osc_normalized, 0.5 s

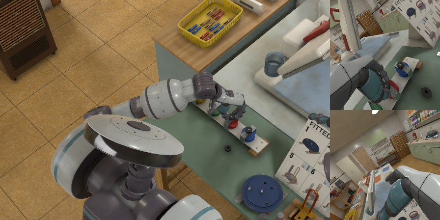R 619 -284 1386, 43 77 -47, 87 -50 -2, 119, tips 21 -14 152, 30 130 154, 6 130 155. L 693 134 893, 0 0 -100, -86 51 0, 21, tips 21 -36 153, 33 -78 154, 9 -76 154. Camera -258 -520 2547, 39 43 -81, 68 -73 -6

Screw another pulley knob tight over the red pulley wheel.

[0.000, 0.000, 0.000, 0.000, 0.000, 0.000, -1.00, 0.000, 0.000, 0.000, 0.000, 0.000, 0.000, 0.000, 0.000, 0.000, 0.002, 0.002, -0.002, 0.002, 0.000, -0.114, 0.93, 0.000, -0.058, -0.027, -0.005, 0.034, -0.012, -0.003, 0.036, -0.018]
